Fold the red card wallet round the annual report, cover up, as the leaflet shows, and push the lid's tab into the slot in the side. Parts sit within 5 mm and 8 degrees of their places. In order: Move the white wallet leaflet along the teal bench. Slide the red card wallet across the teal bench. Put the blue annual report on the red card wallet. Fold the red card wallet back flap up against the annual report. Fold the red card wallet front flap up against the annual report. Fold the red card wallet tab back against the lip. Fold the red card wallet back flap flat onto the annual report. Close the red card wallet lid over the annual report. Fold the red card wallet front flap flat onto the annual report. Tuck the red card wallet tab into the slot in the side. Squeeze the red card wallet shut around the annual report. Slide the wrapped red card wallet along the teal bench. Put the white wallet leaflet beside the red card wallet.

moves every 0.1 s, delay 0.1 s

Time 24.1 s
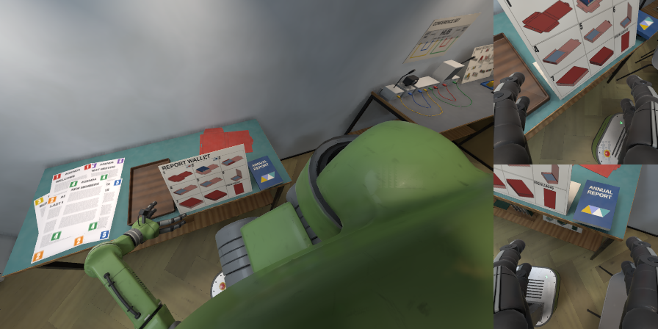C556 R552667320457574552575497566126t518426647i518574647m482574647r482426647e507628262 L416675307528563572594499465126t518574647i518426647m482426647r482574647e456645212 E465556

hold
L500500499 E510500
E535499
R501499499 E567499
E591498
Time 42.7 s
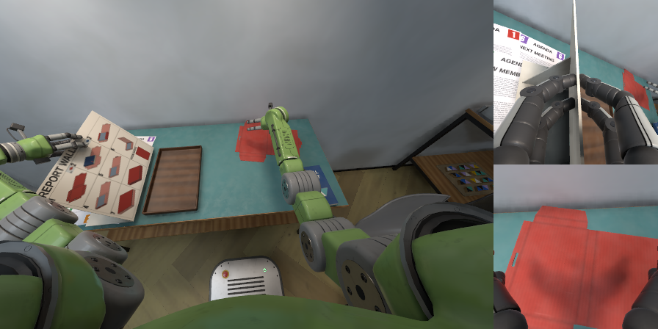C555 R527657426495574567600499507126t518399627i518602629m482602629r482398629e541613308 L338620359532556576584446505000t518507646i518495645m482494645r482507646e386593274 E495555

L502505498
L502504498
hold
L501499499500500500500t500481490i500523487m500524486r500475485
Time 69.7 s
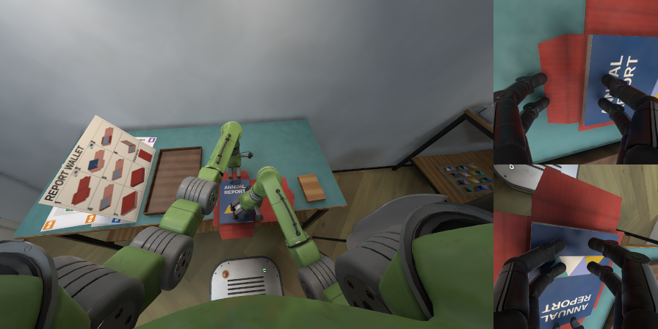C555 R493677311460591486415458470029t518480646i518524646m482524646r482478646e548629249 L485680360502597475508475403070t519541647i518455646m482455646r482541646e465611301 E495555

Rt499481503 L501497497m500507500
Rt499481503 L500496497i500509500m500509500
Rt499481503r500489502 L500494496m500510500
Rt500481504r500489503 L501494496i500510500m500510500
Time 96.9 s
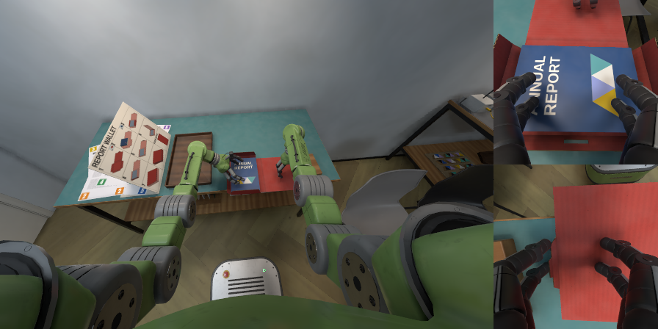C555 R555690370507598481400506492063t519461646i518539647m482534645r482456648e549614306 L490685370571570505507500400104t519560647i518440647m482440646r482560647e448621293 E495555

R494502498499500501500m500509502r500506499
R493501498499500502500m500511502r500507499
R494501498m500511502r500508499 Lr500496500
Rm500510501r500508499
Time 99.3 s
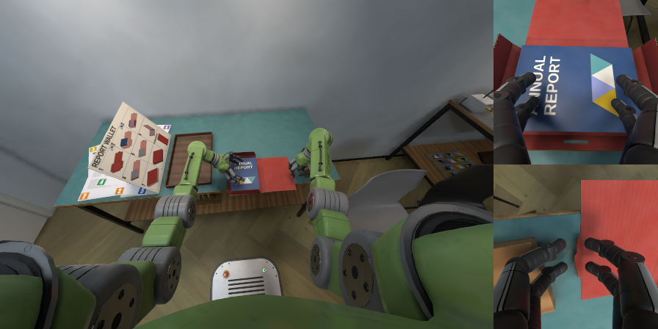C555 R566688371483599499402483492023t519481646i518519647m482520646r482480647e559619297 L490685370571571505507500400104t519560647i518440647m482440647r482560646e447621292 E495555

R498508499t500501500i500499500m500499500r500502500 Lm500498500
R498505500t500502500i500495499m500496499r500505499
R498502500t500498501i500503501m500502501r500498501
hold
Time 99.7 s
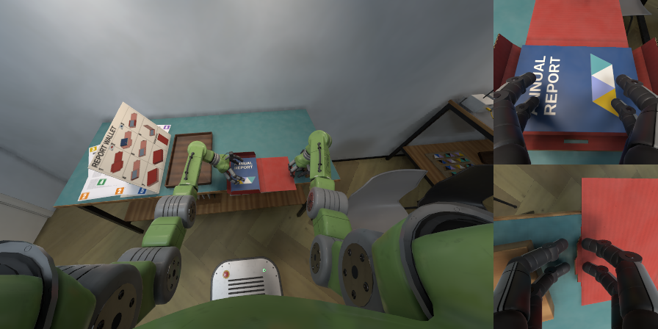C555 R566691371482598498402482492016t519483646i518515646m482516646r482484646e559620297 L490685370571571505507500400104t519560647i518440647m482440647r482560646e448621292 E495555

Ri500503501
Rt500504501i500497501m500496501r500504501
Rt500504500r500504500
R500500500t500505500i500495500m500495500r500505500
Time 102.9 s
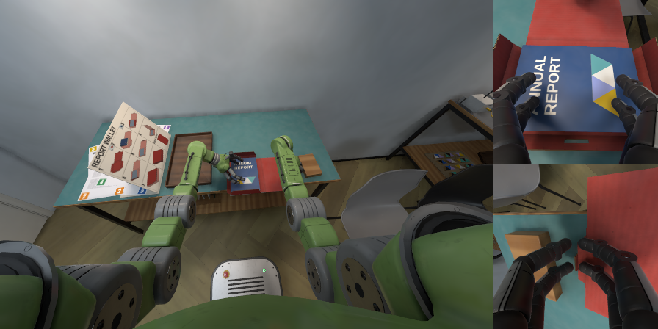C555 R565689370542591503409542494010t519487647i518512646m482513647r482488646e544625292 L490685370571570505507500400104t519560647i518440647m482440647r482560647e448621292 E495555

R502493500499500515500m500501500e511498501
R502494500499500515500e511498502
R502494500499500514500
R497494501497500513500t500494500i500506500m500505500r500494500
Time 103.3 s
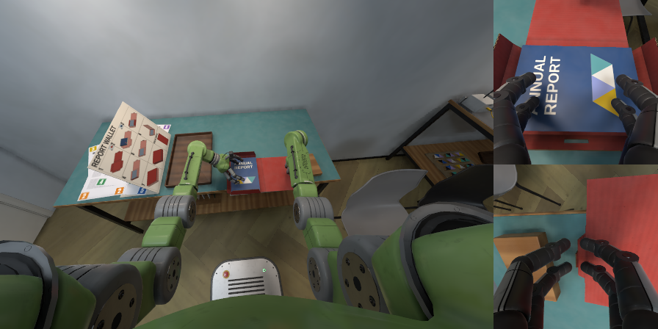C555 R565686370521598502403521493012t519486646i518514647m482514647r482487646e549623292 L490685370571570505507500400104t519560647i518440647m482440647r482560647e448621292 E495555

R488497500493501510500t500489500i500512500m500511500r500488500
R483498500491501508500t500484500i500516500m500516500r500484500
R481498500490501508500t500483500i500518500m500518500r500482500 Lr500494501
R481498500490501508500t500483500i500519500m500519500r500481500
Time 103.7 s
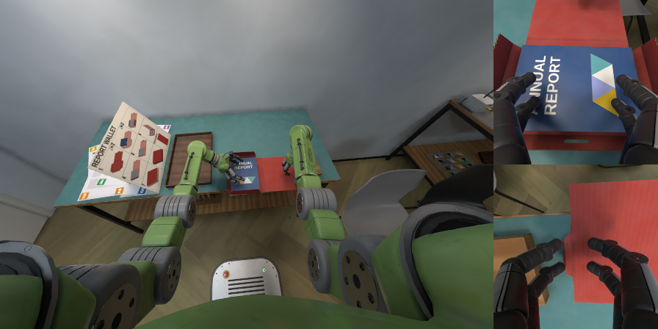C555 R559685370506599492400506493038t519473646i518526647m482526647r482474647e551619297 L490685370571571505507500400104t519560647i518440647m482440647r482560647e448621292 E495555

R480498500490501508500t500483500i500519500m500519500r500481500
R485498500492501506500t500482500i500519500m500519500r500481500
R493498500496500503500t500482500i500519500m500519500r500481500 Lr500494501
Rt500484500i500518499m500518499r500481499
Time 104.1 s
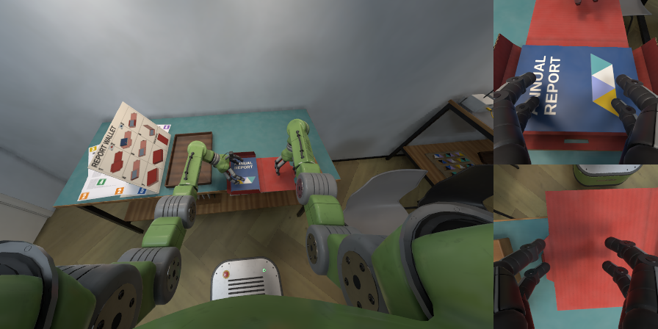C555 R552684370497598479400495494083t519450647i518549647m482549647r482451647e550612306 L490685370571571505507500400104t519560647i518440647m482440647r482560647e448621292 E495555

Rt500482500i500518499m500518499r500482500
Rt500486500i500517499m500517499r500484499 Lm500500499r500494501
Ri500511500
Rt500494500m500505500r500495500 Lm500501500
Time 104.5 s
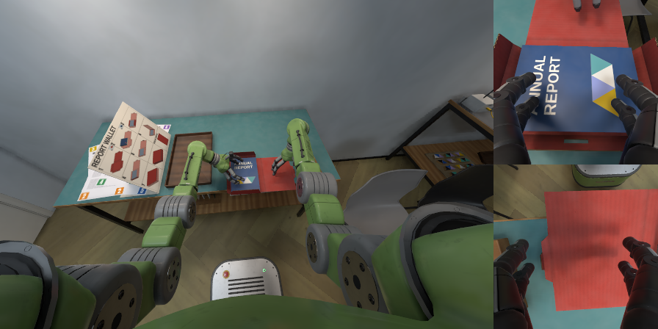C555 R552684370496598479400495494123t519431647i518569647m482569647r482431647e551611307 L490685370571571505507500400104t519560647i518440647m482440647r482560646e448621292 E495555

hold
Rt500499500
R499501499
R499505499
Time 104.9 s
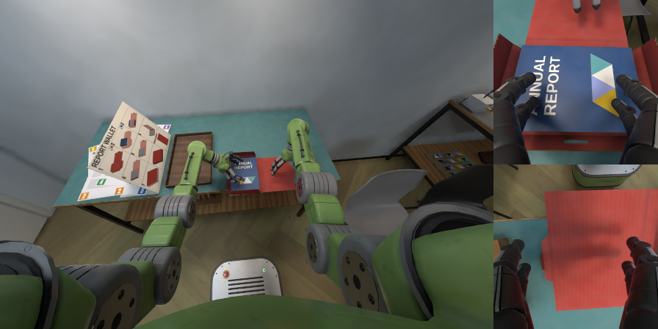C555 R552684370496598479400495494126t519426647i518574647m482574647r482426647e551611307 L490685370571570505507500400104t519560647i518440647m482440646r482560646e448621292 E495555

R498508499 Lm500501501r500494501
R498508500
R497507500
R496504500
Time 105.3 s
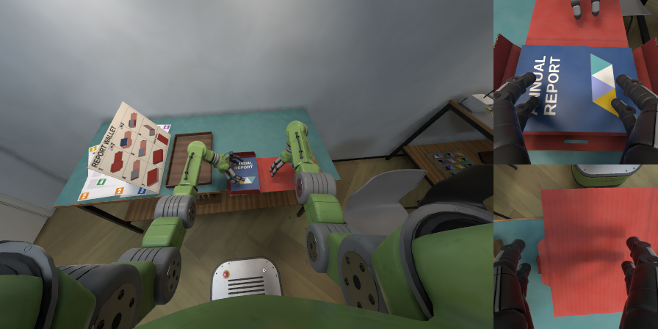C555 R551688370496598479400495494126t519426647i518574647m482574647r482426647e550612307 L490685370571571505507500400104t519560647i518440647m482440646r482560646e448621292 E495555

R495502499 Lr500494502
R494501499
R494501499
R495500499 Lm500501501
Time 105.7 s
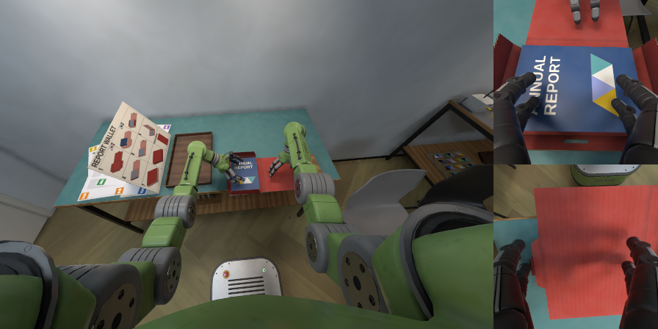C555 R549689370497598479400495494126t519426647i518574647m482574647r482425646e549613307 L490685370571571505507500400104t519560647i518440647m482440647r482560647e448621292 E495555

R495500499
R494501499r500502501 Lr500493501
R494501499
R494501499r500504501
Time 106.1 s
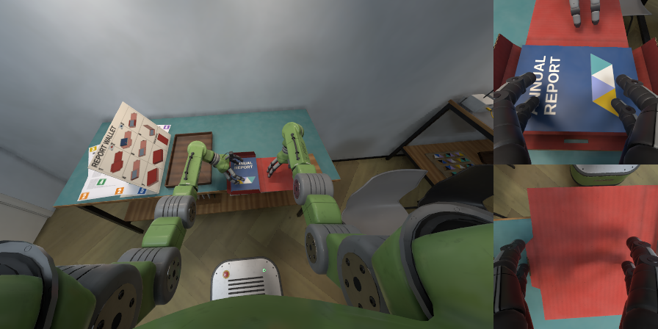C555 R547689369497598479400495494126t519426647i518574647m482574647r482423645e548613307 L490685370571571505507500400104t519560647i518440647m482440647r482560647e448621292 E495555

R495501500r500505502 Lm500502500
R496502500r500507503
Rr500508503
R500502500r500510504
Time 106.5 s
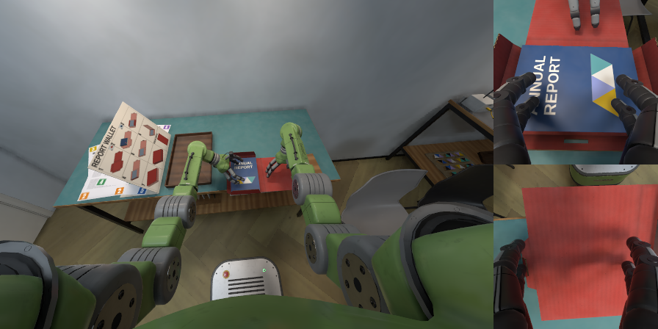C555 R546689369497598479400496494126t519426647i518574647m482574647r482420644e548613307 L490685370571571505507500400104t519560647i518440647m482440647r482560646e448621292 E495555

R502503500r500512504 Lr500493502
R501503500r500512505
Rr500512505
Rr500512505
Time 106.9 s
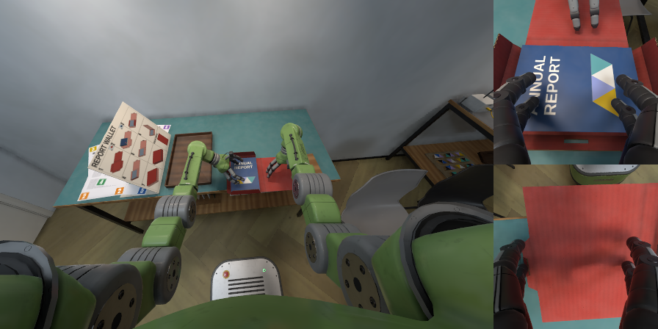C555 R546690369497598479400496494126t519426647i518574647m482574647r482422645e548613307 L490685370571571505507500400104t519560647i518440647m482440646r482560647e448621292 E495555

Rr500513504
hold
R500499499
R501496499
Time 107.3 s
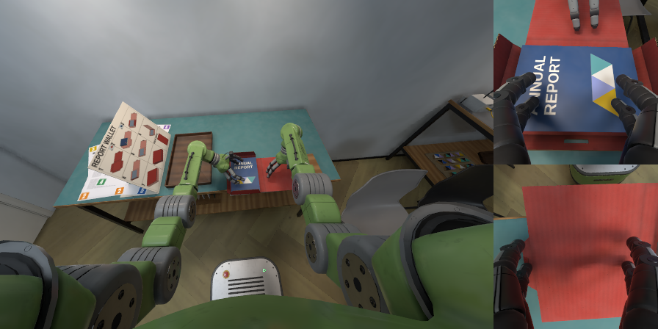C555 R546690369497598479400496494126t519426647i518574647m482574647r482428647e548613307 L490685370571571505507500400104t519560647i518440647m482440646r482560647e448621292 E495555

R502493500r500507503
R503492500r500505502
R505492500r500502501
R505491500r500496499
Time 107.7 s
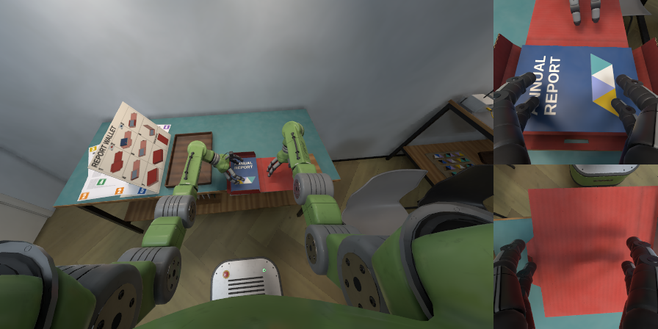C555 R548687369497598479400495494126t519426647i518574647m482574647r482434649e548612307 L490685370571570505507500400104t519560647i518440647m482440646r482560647e448621292 E495555

R505492500r500493498
R503495500
Rr500496498
Lm500502501
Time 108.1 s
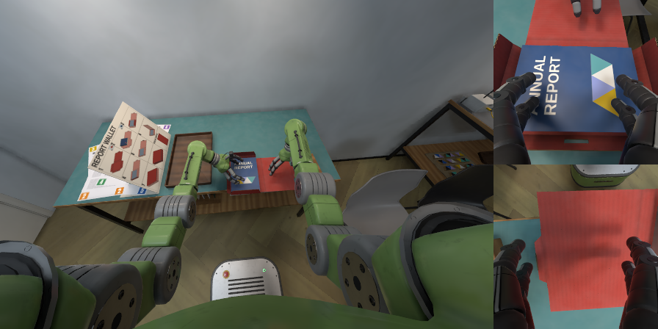C555 R549684370496598479400495494126t519426647i518574647m482574647r482428647e549611307 L490685370571571505507500400104t519560647i518440647m482440646r482560647e448621292 E495555

hold
hold
R508500482504501507500t500503500i500497500m500497500r500503500 Lr500492501
R517499464507502514500t500509500i500491500m500491500r500509500
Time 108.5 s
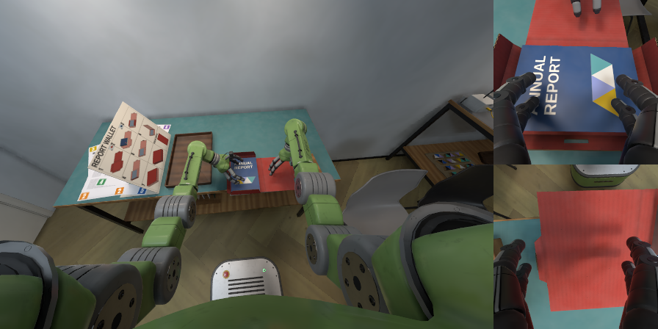C555 R549684369495598480400494494126t519426647i518574647m482574647r482427646e549611307 L490685370571570505507500400104t519560647i518440647m482440647r482560647e448621292 E495555

R521498455508502517500t500512500i500489500m500488500r500512500e516523443
R520498457509501517500t500510500i500489500m500489500r500511500
R518502461508501515500t500507500i500490500m500489500r500511500
R514508468506501513500t500505500i500490500m500489500r500511500
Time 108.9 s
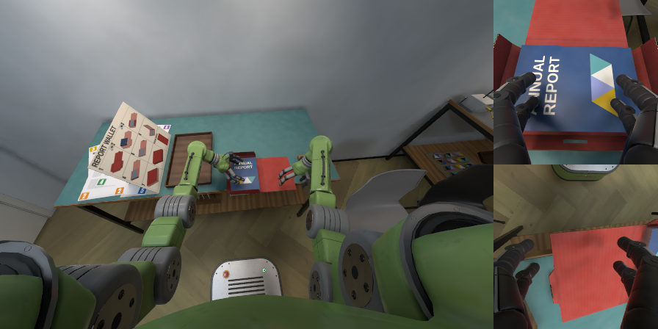C555 R557684352471596493405471494106t519439647i518561647m482561647r482440647e555620284 L489685370571571505507500400104t519560647i518440647m482439647r482559646e447621292 E495555

R507519481t500505500i500490500m500489500r500511500
R499527492500500503500t500506500i500490500m500489500r500511500 Lm500504500
R490521498t500507500i500489500m500489500r500512500 Lr500494501
R485510498t500508500i500489500m500490500r500505500
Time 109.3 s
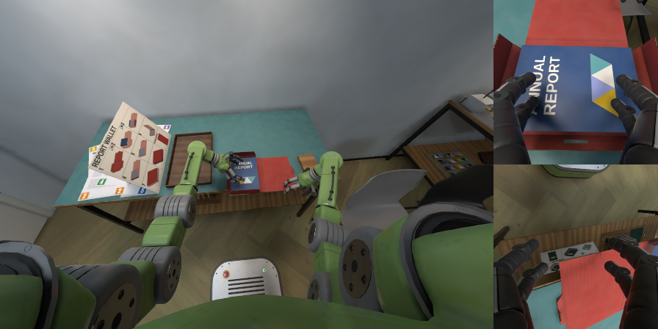C555 R559692344462592497408462493087t519446647i518549647m482547647r482453647e557625275 L490685370571571505507500400104t519560647i518440647m482440646r482560646e447621293 E495555

R486498498t500508500i500496500m500495500r500505500 Lr500493502
R490491498t500509500i500496500m500497500r500503500 Lr500492502
R494487499t500504500i500500499m500499500r500501500 Lm500503501
R498486503t500502500i500489499m500489499r500510499
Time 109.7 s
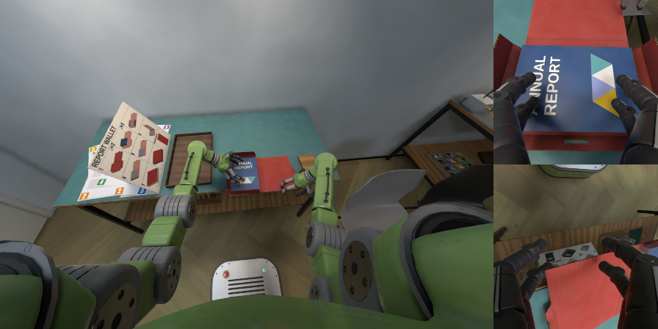C555 R554691344462593497408462493069t519457647i518541647m482540647r482459647e555626272 L490685370571571505507500400104t519560647i518440647m482440646r482560646e448621292 E495555

R499491520t500512498i500477496m500477496r500524496
R497496538500500501500t500521496i500466491m500466490r500535491
R496498546500500502500t500501500i500507501m500508501r500493501 Lr500493502
R497499546r500480503 Lm500504501
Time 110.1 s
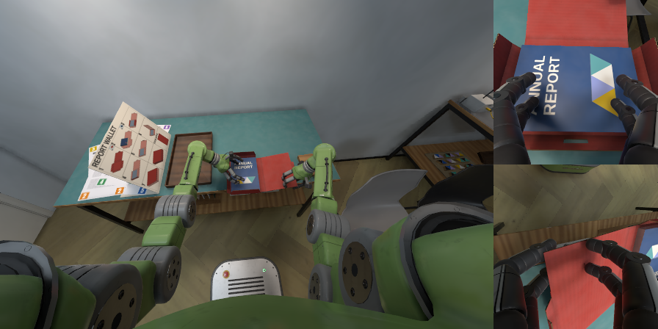C555 R553688355461592497408461493030t519471645i518517642m482517642r482482642e556623281 L490685370571571505507500400104t519560647i518440647m482440646r482559647e448621293 E495555

R497499547500500501500t500488502i500524504m500526504r500474504
R497498543t500503501i500499501m500500501r500501501 Lm500503501r500494501
R500496527501501501500t500507500i500495500m500495500r500505500 L500503496
R503496509501501501500t500500499i500495500m500490500r500511500 L500498496t500503500i500497499m500500501r500498501
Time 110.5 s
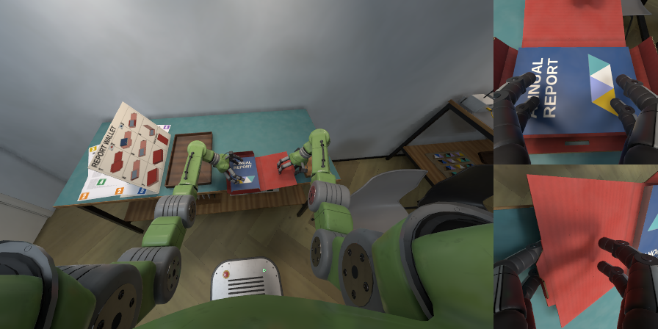C555 R552687373459591495409459493056t519463647i518535647m482536647r482463647e560616300 L489685370571571505507500400104t519560647i518440647m482440646r482559647e448621292 E495555

R505496500501500502500i500495500 L501490496t500508500i500491500m500493501r500505502
R505495498501500502500t500504499i500496499m500497499r500503499 L503482497t500513500i500486500m500486501r500515501
Rt500515498i500486497m500488497r500512497 L504477499t500515497i500484497m500482496r500520496
Rt500523495i500476492m500477492r500523492 L503477497t500515494i500484493m500482492r500520491
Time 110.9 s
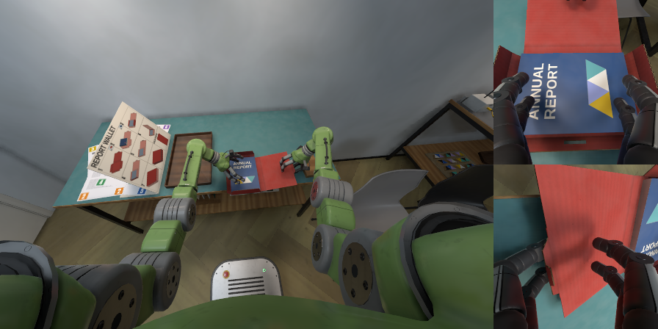C555 R554686374456590496410456493048t519465646i518529646m482529646r482471646e562614302 L490680368570571505507500400126t519571647i518428647m482429648r482568648e448621289 E495555

Rt500523493i500471489m500471489r500529489 L499482488504500496500t500517490i500483489m500483489r500519488
Rt500496503i500509503m500509503r500492503 L494488479508501492500t500518487i500481488m500481487r500521487
Rt500488505i500518506m500517506r500483506 L491491473509501491500t500516487i500481487m500481487r500520487
Rt500487504i500521506m500520506r500480505 L492493475509501492500t500512490
